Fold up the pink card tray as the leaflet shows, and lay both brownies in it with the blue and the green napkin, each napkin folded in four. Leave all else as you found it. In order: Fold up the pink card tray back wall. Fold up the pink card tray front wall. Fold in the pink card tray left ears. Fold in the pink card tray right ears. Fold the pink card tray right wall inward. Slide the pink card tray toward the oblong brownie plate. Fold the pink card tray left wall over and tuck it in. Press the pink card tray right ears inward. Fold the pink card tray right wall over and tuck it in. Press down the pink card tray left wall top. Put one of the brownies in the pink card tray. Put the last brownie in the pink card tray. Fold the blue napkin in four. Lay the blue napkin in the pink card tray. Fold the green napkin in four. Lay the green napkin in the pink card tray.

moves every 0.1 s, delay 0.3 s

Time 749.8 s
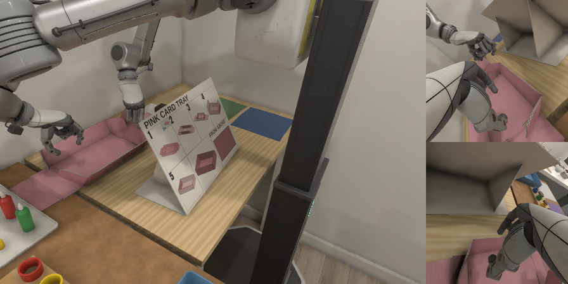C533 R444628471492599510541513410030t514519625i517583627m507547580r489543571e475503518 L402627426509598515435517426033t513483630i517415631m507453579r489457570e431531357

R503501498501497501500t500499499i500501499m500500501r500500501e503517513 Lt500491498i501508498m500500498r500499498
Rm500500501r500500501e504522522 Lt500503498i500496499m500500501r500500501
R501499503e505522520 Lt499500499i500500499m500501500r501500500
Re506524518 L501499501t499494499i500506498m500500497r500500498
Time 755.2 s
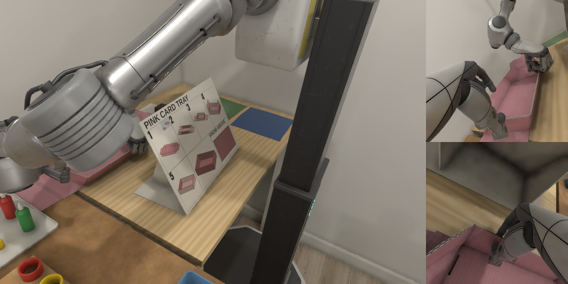C533 R442649462475594521574533441000t518540622i519562624m507547580r489543572e488552512 L408629415499585553502553415030t514482622i517417624m507453581r489457572e463546330

Rt501505497i501495496m500500499r500500498
Rt501511495i502490493m500500496r500500497
Rt501513494i502487493r500500497
Rt501513494m500500496r500500497
Rt501513494m500500497r500500497
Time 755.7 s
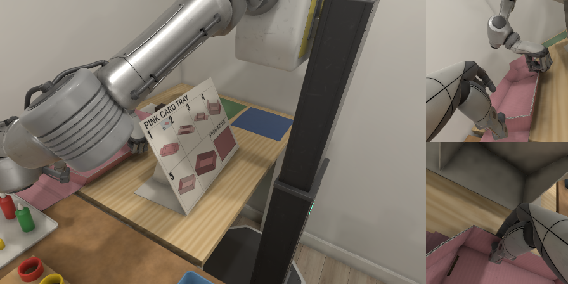C533 R442649462475594521574533441000t518543622i519559624m507547580r489543571e488552512 L408629415499585553502553415030t514482622i517417624m507453581r489457572e463546330

Rt501513494m500500497r500500497
Rt501513494m500500497r500501497
Rt501513494m500500497r500501497
R501496501499500499500t501513494m500500497r500501497
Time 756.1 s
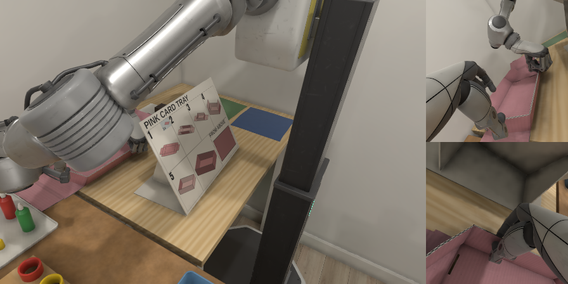C533 R442649462475594521574533441000t519544622i519558623m507547575r489543567e488552512 L408629415499585553502553415030t514482622i517417624m507453581r489457572e463546330

R500492502498500497500t501513494m500500497r500501497
R500487504497500496500t501513494m500501497
R500484506496500494500t501513494r500501498
R500483511496500493500t501513494m500501499r500502499
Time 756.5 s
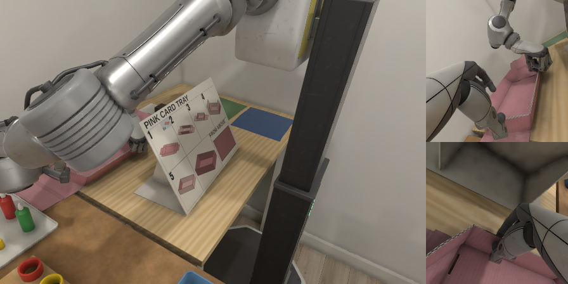C533 R442649462475595520574532441000t519544622i519558623m507547571r489545563e488551513 L408629415499585553502553415030t514482622i517417624m507453581r489457572e463546330

R502484514496500493500t501513495m500501499
R504485517497500494500t501513495
R506487519497500495500t501513494
R508489521497500496500t501513494
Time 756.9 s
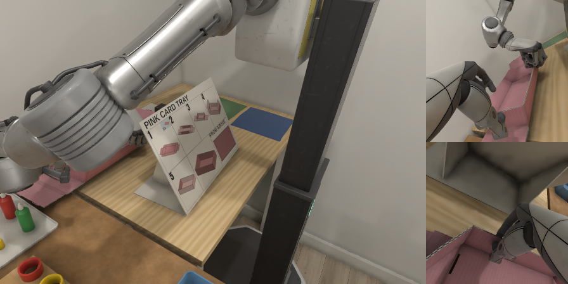C533 R442643464483597516576523439000t519544622i519558623m507548568r489546560e488550515 L408629415499585553502553415030t514482622i517417624m507453581r489457572e463546330

R510492522498500496500t501513494
R511494522499500497500t501513494
R511495520499500498500t501513494
R511497519t501513494
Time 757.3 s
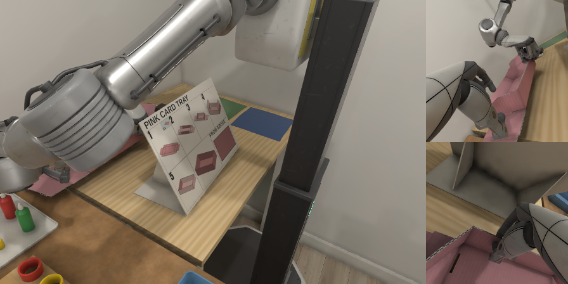C533 R444638471490599511577515439000t519544622i519558623m507549567r489547560e488548523 L408629415499585553502553415030t514482622i517417624m507453581r489457572e463546330

R511498518t501513494
R511499516t501513494
R510499514t501513494i502489494
R508499510t501513494
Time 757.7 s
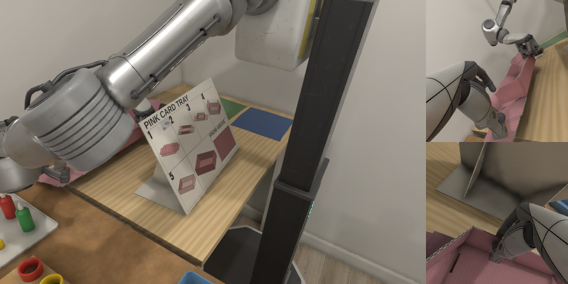C533 R448636480493599509578512439000t519544622i519558623m507549567r489547560e490547533 L408629415499585553502553415030t514482622i517417624m507453581r489457572e463546330

R505499508t501513494
Rt501513494
R502499502t501513494
Rt501513494
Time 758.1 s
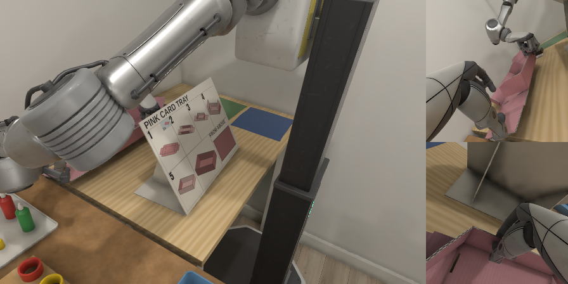C533 R451636485493599509578512438000t519544622i519558623m507549567r489547560e493547540 L408629415499585553502553415030t514482622i517417624m507453581r489457572e463546330

Rt501513494
Rt501513494 L502500501
Rt501513494 L499510503497500500500e501512507
Rt501513494 L495522506494499500500e501522513
Rt501513494 L494528508493499500500e499524517
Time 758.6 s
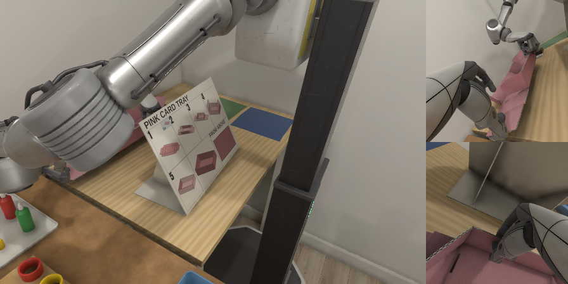C533 R452636486493599509578511438000t519544622i519558623m507549567r489547560e493547540 L408629415499585553502553415030t514482622i517417624m507453581r489457572e463546330

Rt501513494 L494528507493499500500
Rt501513494 L497523505
Rt501513494 L500519502
R502499500t501513494 L502517500
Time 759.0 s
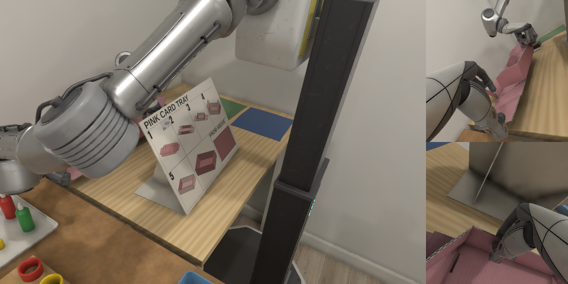C533 R452636486493599509578511438000t519544622i519558623m507549567r489547560e493547540 L406637416499588547503547412030t514482622i517417624m507453581r489457572e463553334

Rt501513494 L502515501
Rt501513494 L501510505
Rt501513494 L501505509
Rt501513494 L500502512
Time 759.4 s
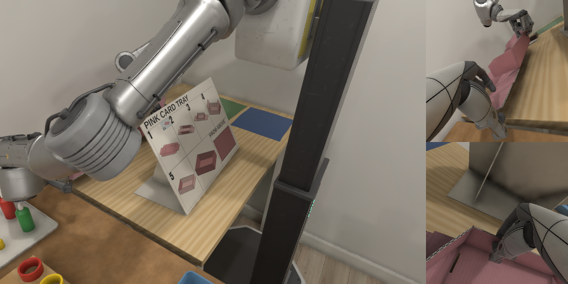C533 R452636486493599509578511438000t519544622i519558623m507549567r489547560e493547540 L405647417499590544503544410030t514482622i517417624m507453581r489457572e463559339

Rt501513494 L501501513
Rt501513494 L501499512
Rt501513494 L501499511
Rt501513494 L501498507
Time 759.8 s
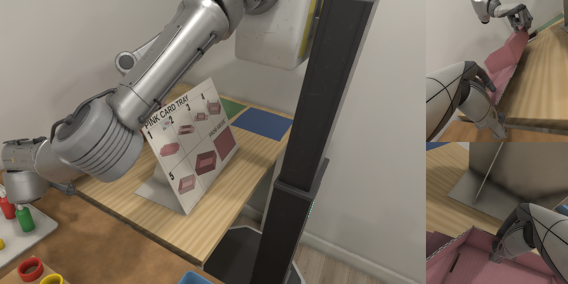C533 R452636486493599509578511438000t519544622i519558623m507549567r489547560e493547540 L405650420499590544503544410030t514482622i517417624m507453581r489457572e462562342

Rt501513494
Rt501513494
Rt501514494
R502500500t501514494 L501499500
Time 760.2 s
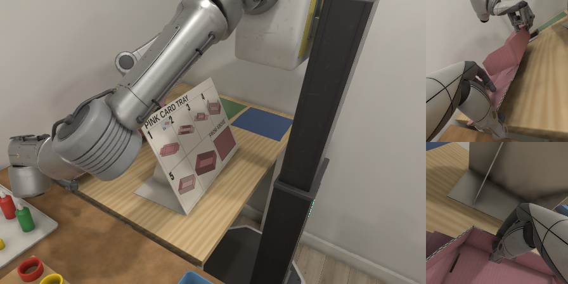C533 R452636486493599509578511438000t519544622i519558623m507549567r489547560e493547540 L405650425499590544503544410030t514482622i517417624m507453581r489457572e461563344

R505506499502501503500t501513494 L501500501
R507512497503501505500t501513493 L501500501500501500500e495500505
R508514496503500506500t501513493 L501500501501502500500e494501506
R508514496503500507500t501513494 L501500501501502500500
R508514497504500507500t501514494 L500500501501502500500
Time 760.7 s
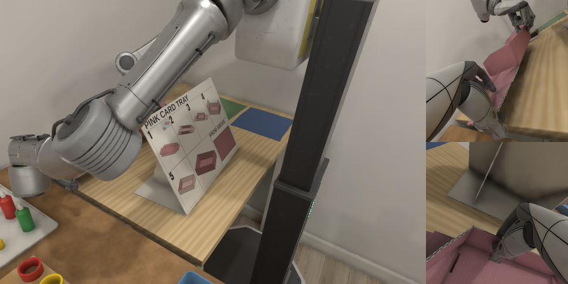C533 R452637486491599511578513438000t519544622i519558623m507549567r489547560e493547541 L404650425499590544503544410030t514482622i517417624m507453581r489457572e461563344

R507514497504500507500t501514494 L500500501501502500500
R506513498503500506500t501514494 L501500501501502500500
R505511498502500505500t501514494 L501500501
R504507499501500503500t501514493 L500500501501502501500
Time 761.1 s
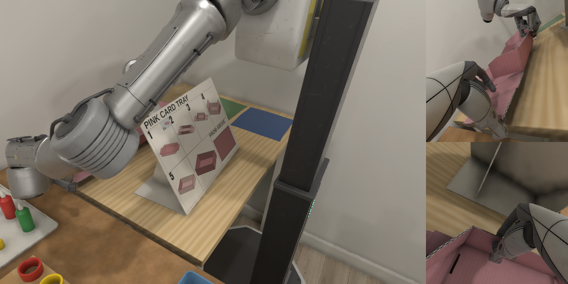C533 R454643485482597516576524439000t519544622i519558623m507549567r489547560e494548541 L404651425500589545501545411030t514482622i517417624m507453581r489457572e460564346

R503504499501500502500t501514493
Rt501514494 L501499501500501500500
R502501501t501514494 L501499501t500499499
Rt501514494
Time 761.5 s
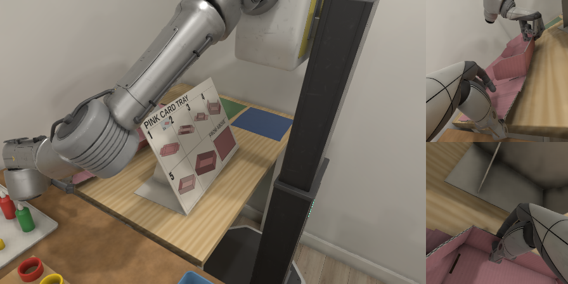C533 R456648484475595520574532440000t519544622i519558623m507549567r489547560e495549541 L404652425501588547498547412030t514482622i517417624m507453581r489457572e459565348

Rt501514494
Rt501510496i502492496
Rt500504499i500497499
Rt500499500i499500500
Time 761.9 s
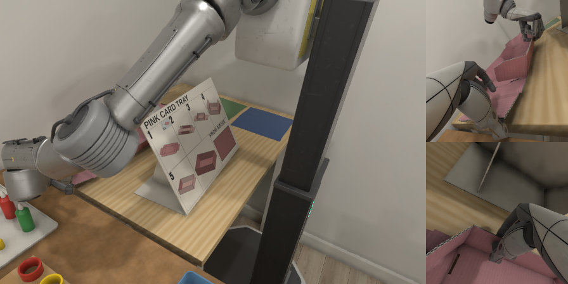C533 R456649484474594520573533440000t519544622i519558623m507549567r489547560e495549541 L404652425502588547497547412030t514481622i517417624m507453581r489457572e459565348

Ri499500500
Rt500499500i500501500
Rt500499500 Lt500500501
Rt500497500i500503499
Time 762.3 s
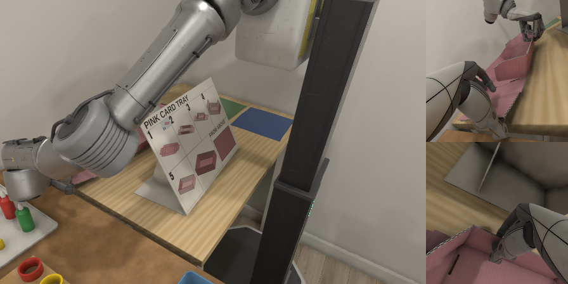C533 R456649484474595520573533440000t518543622i519559624m507549567r489547560e495549541 L404652426502588547497547412030t515481622i517417624m507453581r489457572e459565348

Rt499492500i499507499m500499504r500498503
Rt499490500i499509500m500498507r500497507
Rm500498508r500497507
Rm500500507r500499506
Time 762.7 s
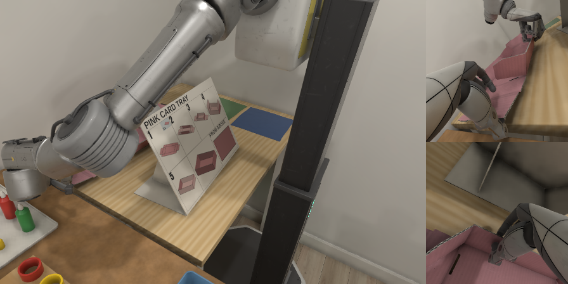C533 R456649484474595520573533440000t518540622i519562623m507549568r489547560e495550541 L404652426502588547497547412030t514481622i517417624m507453581r489457572e459565348

Rm500500505r500500504
Rr500500503
Rm499500503
Rm499501503 Lt500500499
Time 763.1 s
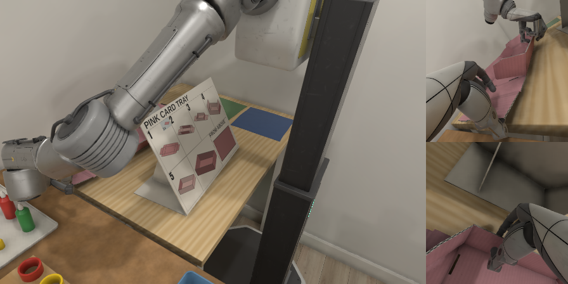C533 R456649484474595520573532440010t517532622i518570624m507547577r489544569e495550541 L404652426502588547497547412030t514481623i517417624m507453581r489457572e459565348

hold
Rm500501502
hold
R503496500t499497500i499503500m500500502 Lt500499500
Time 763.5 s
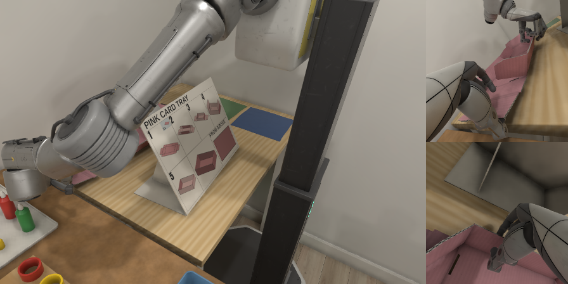C533 R456649484474595520573532440011t517532622i518570624m506547580r489544571e495549541 L404652426502588547497547412030t514482622i517417624m507453581r489457572e459565348

R507488497t499495500i499505500
R510479494499501499500t499497500i499502500
R513472492496505495500t499496500i499504500m500500499
R506474496494509493500i500502500
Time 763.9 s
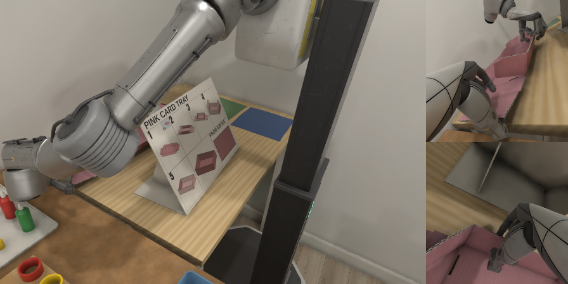C533 R456648484474595520573533440013t516530622i518572624m507547581r489544571e495549541 L404652426502588547497547412030t514481622i517417624m507453581r489457572e459565348

R491484504494512494500t499495500i499505499
R478492510495515495500t500498500i500502499m500500499
R473495512495515496500t499496500i499504500
R473496512495515497500i500502500
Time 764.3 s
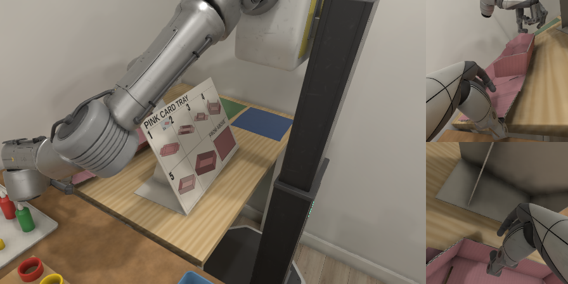C533 R459638481482597516570524433020t516525622i517576624m507547581r489544571e495545546 L404652425502588547497547412030t515481622i517417624m507453581r489457572e459565348

R475496511496515497500t499495501i499505501
R477498511496515498500t500498500i500502500
R482502510496513499500t499495503i500505503
R487507509496512499500t500498501i500502501
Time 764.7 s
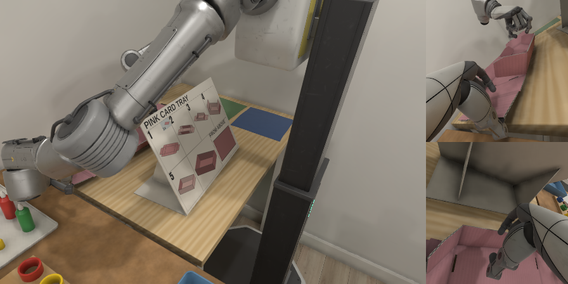C533 R448636486492599512554515417026t515521622i517580623m507547580r489544571e496547546 L404652426502588547497547412030t515481622i517417624m507453581r489457572e459565348

R489508508496512499500t499495504i500504504
R489508508497513500500t500498502i500502502
R488508508497513500500t498492505i500505505
R488508509496513500500t500498501i500501501
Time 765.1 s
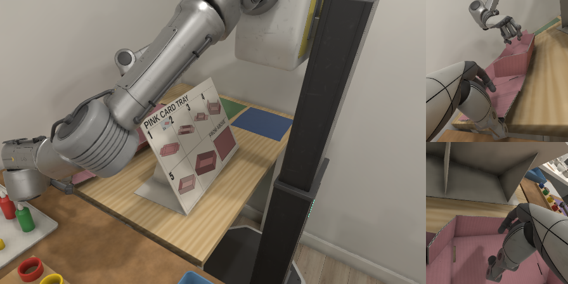C533 R441638490497600507538508408033t514517624i516585625m507547580r489544571e497551544 L404652426502588547497547412030t515481622i517417624m507453581r489457572e459565348

R489508509496512499500t499495504i500504504
R492510507497512500500t500500501i500501501
R496515503499510500500t499497504i500504504
R500518501500509501500t500499501i500501501
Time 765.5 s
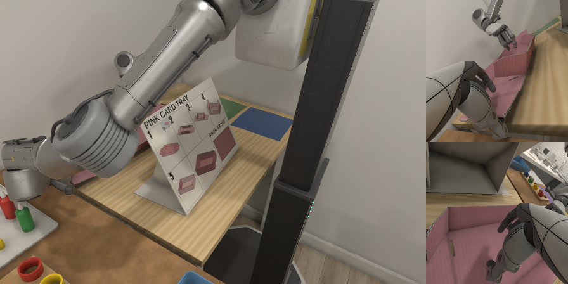C533 R435642493499600502520502402040t513512628i516589630m507547580r489544571e499555542 L404652426502588547497547412030t515481622i517417624m507453581r489457572e459565348

R502520500500508501500t499498502i500503503
R502517500500507501500t499494502i500506502
R502512500t498492502i500508502
R501507500
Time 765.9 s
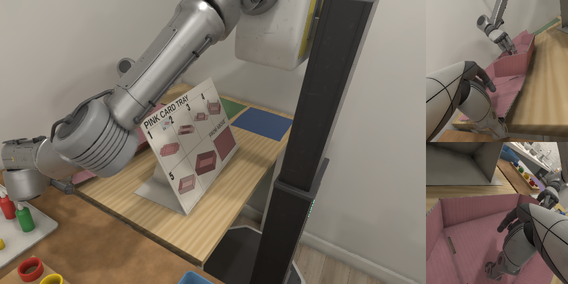C533 R433648495500600500507500400045t512509632i516593633m507547580r489544571e501559538 L404652426502588547497547412030t515481622i517417624m507453581r489457572e459565348

R502505500
R502505500
hold
Rt500499500
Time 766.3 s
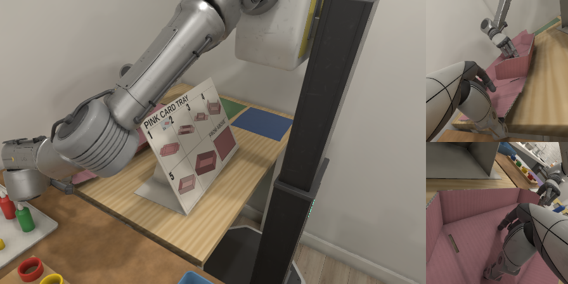C533 R433654495500600500500500400057t510501634i516601636m507547580r489544571e502563535 L404652426502588547497547412030t515481622i517417624m507453581r489457572e459565348

Rt500506500i500494500m500500499r500500499
Rt500512501i501489501m500500496r500500497 Lt500501500
Rt501516501i501485501 L501495502500502500500t500501501
Rt500512501i500488501m500500497r500500497 L501489505500506500500
Rt500506500i500494501m500500497r500500497 L500484508500510500500
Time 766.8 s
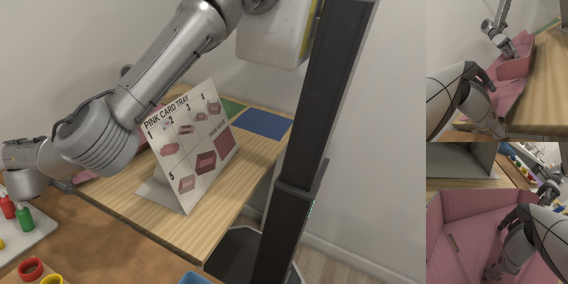C533 R433654494500600499500499400057t510501634i516600636m507547580r489544571e502563534 L404652426501588547497547412030t514481622i517417624m507453581r489457572e459565348

Rt499501499i500498500m500500497r500500497 L499482511501511500500
Rt499498500i500501500m500500497r500501497 L499481513502511500500
Rt499497500i500502500 L499481514502511499500t500498500
Rt499496500i500503500m501500500r500501500 L499481514503511499500t500500502i500498502
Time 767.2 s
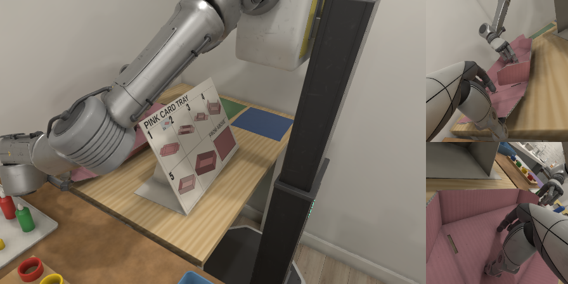C533 R433654494499600500501500400047t512508635i516595636m507547575r489544567e501563534 L404648427505588547490547412032t514483623i517417624m507453581r489457572e456564349

Rt499495499m500500502r500500502 L500483514504511499500
Ri500504499m500500503r500499503 L501484515504512499500t500501503i500497503
Rt499496499m500500503r500499503 L501485516504512498500
Rm500500503 L501486515504511498500t500501503i500497502
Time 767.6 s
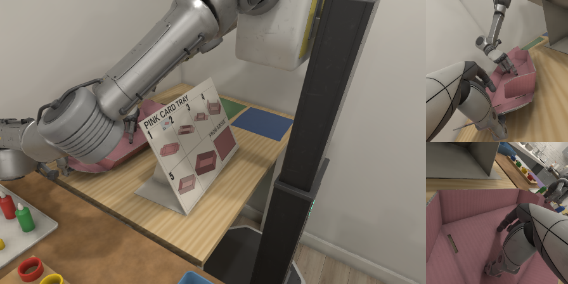C533 R433654494500600500501500400047t512508635i516596636m507547573r489545564e501563534 L404641432513586548477550417033t514484624i517417625m507453581r489457572e451562354

Rr500500502 L503488513504509498500t500502503i500497503e486499522
Ri500503500m500500502 L504490511504507498500t499504502e488499519
Rt499498500r500500502 L504491510504506497500t500501502i500497504
L505492511504505498500t501498500i500499502
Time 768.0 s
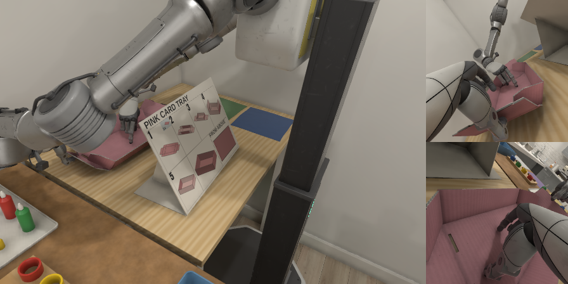C533 R433654494500600499501499400052t511504634i516597635m507547576r489544568e502563534 L404635438523583551465556425038t513487627i517413628m507453581r489457572e446562362

L506495513502503499500t500500502i500496504
Rm500500501 L507497514t500500501i500499501
L507497513t499504502i500496502
L508498513499500501500t500499501i500499501
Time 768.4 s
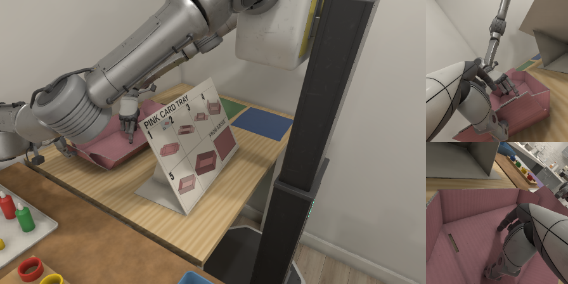C533 R433654494500600499500499400053t511503634i516597636m507547578r489544570e502563534 L406631443530579553461561431045t512492630i516409632m507453581r489457572e443562367

L509503513496500502500t499503501i500495501
L510506514494500504500t500497501i500500501
L510507514493500504500t500501501i500497501
L509507514493500505500t500502501i500496500
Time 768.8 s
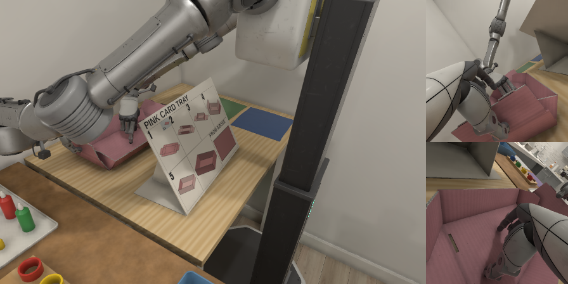C533 R433654494500600499500499400052t511503634i516597636m507547579r489544570e502563534 L408631448531580552460561431050t511495632i516405635m507453581r489457572e443563368

L509507513491500506500t499503501e495494499
L508507512490500506500e493491499
L507506511489500506500
L507506511489500506500
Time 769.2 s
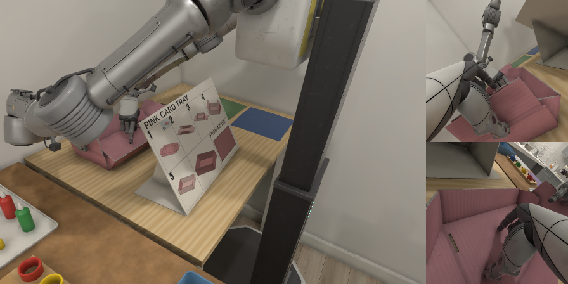C533 R433654494500600499500499400052t511503634i516597636m507547579r489544570e502563534 L411634453526586544456551426053t511496633i516401636m507453581r489457572e443563367

L507505511489500507500
L507504510490500507500
L506504509490500506500t501495500
L507505510489500506500t501495501
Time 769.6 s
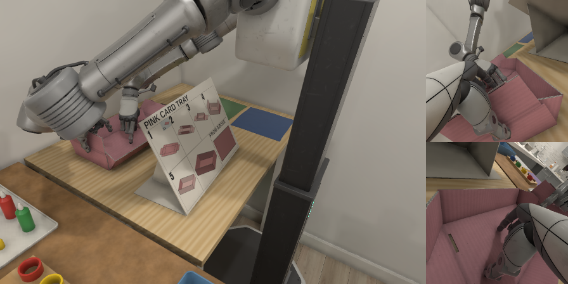C533 R433654494500600499501499400052t511503634i516597636m507547579r489544570e502563534 L414637457518594529452534419059t510501633i516399635m507453581r489457572e440559366

L508507512488500507500t501494501
L507506512489500507500
L505503507
Lt501491501
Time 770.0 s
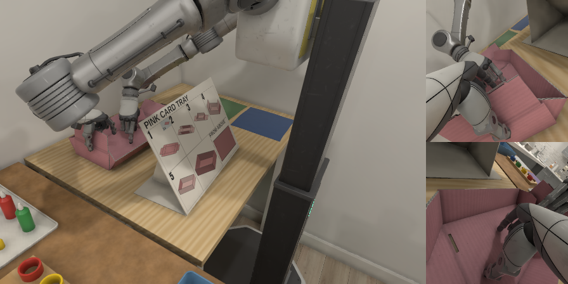C533 R433654494500600499501499400053t511503634i516597636m507547579r489544570e502563534 L415639459510598516450519415059t510501633i516399635m507453581r489457572e437555367

L502500502t502490501
Lt502489501
L501498499502500498500t502489501
L498494494507500496500t502488501
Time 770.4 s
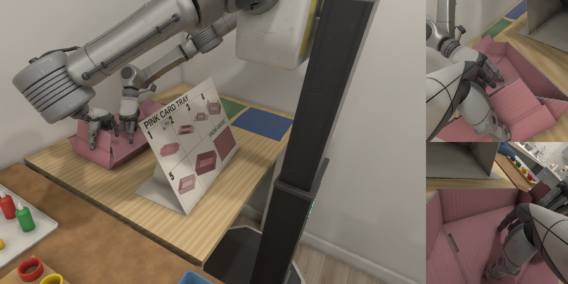C533 R433654494500600499501499400053t511503634i516597636m507547579r489544570e502563534 L417641462502600504450505414061t510503633i516399635m507453581r489457572e435554370

L494490490510500494500
L493487488512500493500t502489501
L493486487512500493500
L493487487510500494500t501494501
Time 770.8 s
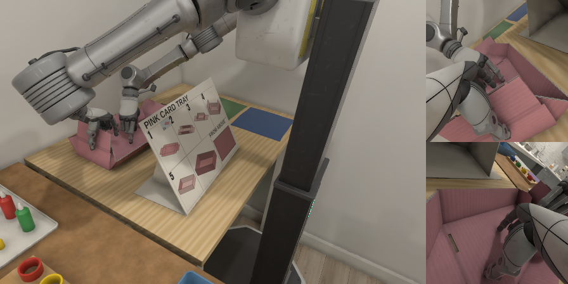C533 R433654494500600499501499400053t511503634i516597636m507547579r489544570e502563534 L416641461505600508450509414059t510501633i516399635m507453581r489457572e436554368

L493487487509500495500t501497501e502500496
L493487488508500495500t500499500
L493487487507500496500t500501500i500499500
L493488486505501497500t500503500
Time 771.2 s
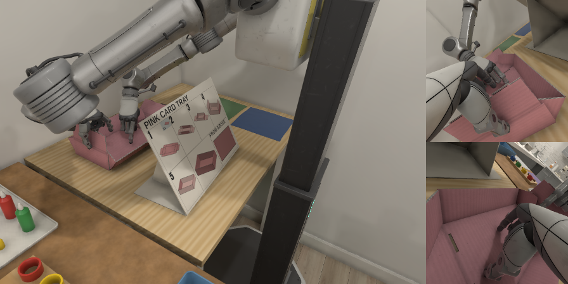C533 R433654495500600499501499400053t511503634i516597636m507547579r489544570e502563534 L414636457513597522451526417052t511494634i516399635m507453581r489457572e439555364

L492487485503501498500t499504500i500498500
L492487485502500498500t499505500
L493487485500500500500t499505499i500498500
L493486485497500502500t499506499i500497500
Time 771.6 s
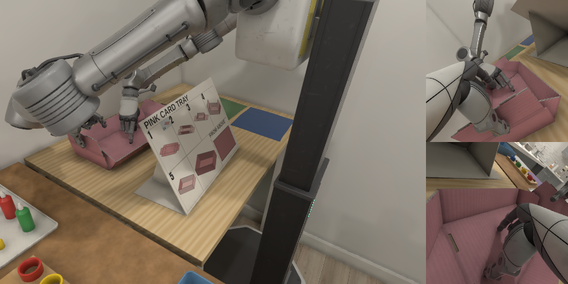C533 R433654495500600499501499400053t511503634i516597636m507547579r489544570e502563534 L410630451519592533453538421053t511495635i516398635m507453581r489457572e440554361

L492485484494500503500
L492484484494500503500t499505500i500496500
L494487487495500503500
L497492494
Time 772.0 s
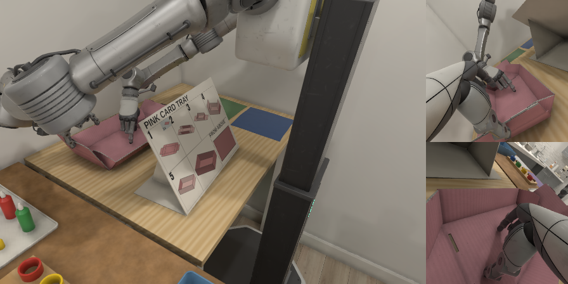C533 R433654495500600499501499400053t511503634i516597636m507547579r489544570e502563534 L406625445519592533453538421061t510502634i516395635m507453581r489457572e440551357

L500497499499500500500
hold
hold
hold
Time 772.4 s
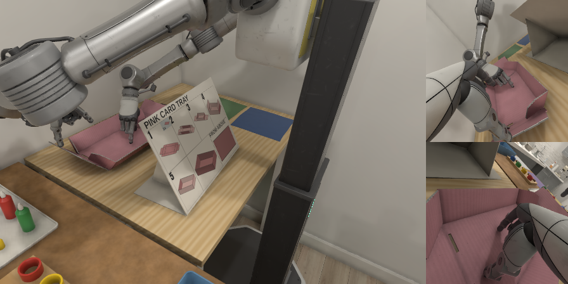C533 R433654494500600499501499400053t511503634i516597636m507547579r489544570e502563534 L403620439515595527452531418069t509507634i516391635m507453581r489457572e439545353

hold
L501500500
hold
hold
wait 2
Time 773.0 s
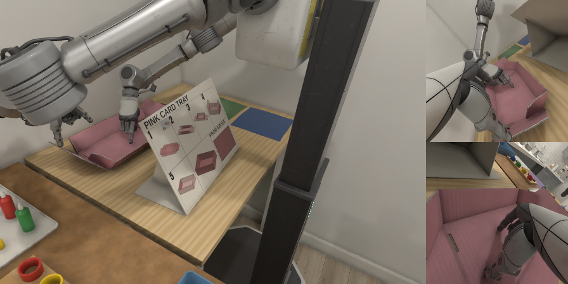C533 R433654494500600499501499400053t511503634i516597636m507547579r489544570e502563534 L403620439516595527452531418069t509507634i516391635m507453581r489457572e439545354

Li502499500m500499510r500501504
Lt500502500i505498500m499491531r499501522
Lt500503500i507497500m499462549r498476551
Lt500503499i506498500m500440540r498446553
Lm501448519r500435532
Lr501455507
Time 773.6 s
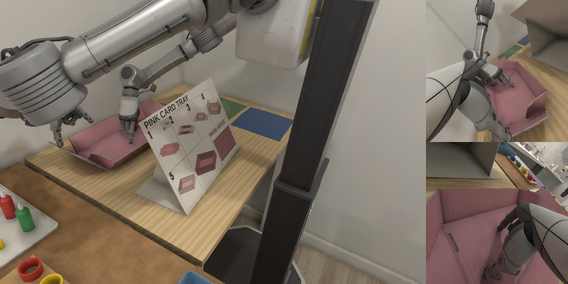C533 R433654494500600499501499400053t511503634i516597636m507547579r489544570e502563534 L403620439516595527452531418070t509508634i518390635m506452595r489459580e439545354

Lm500490500r501480498
Lm500496500r501493498
L499500498t500498501i500502501m500501500r500499499e497498503
L494502491m500502500r500501500
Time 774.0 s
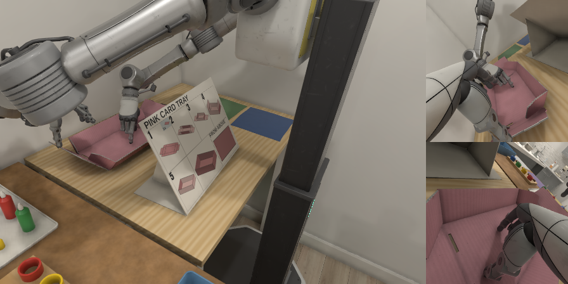C533 R433654494500600499501499400053t511503634i516597636m507547579r489544570e502563534 L403620439516595527452531418104t509510633i524388635m506391635r488394633e439545354

L491503486t501495501i500503501m500502500r500504500
L490504484t500496501i500499500
L490504484t500489502i500502501m500503500r500504500
L490504484501500500500t500499500i501499500
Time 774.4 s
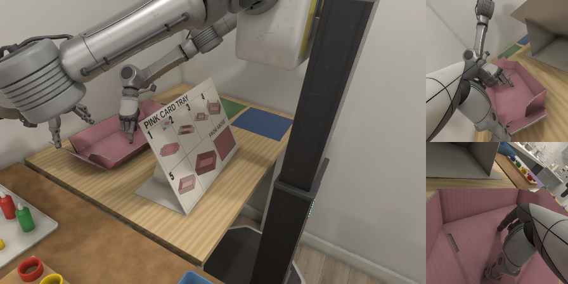C533 R433654495500600499501499400053t511503634i516597636m507547579r489544570e502563534 L402620437516595527452531418103t509509633i524390636m506389635r488389631e438544354

L490504484t500499499i501501499m500505500r500504500
L491504484t500501499i500501499m500505500
L491504485500500499500t500498499i500503499m500505500r500505500
L492506486t501497500i500504498m500504500
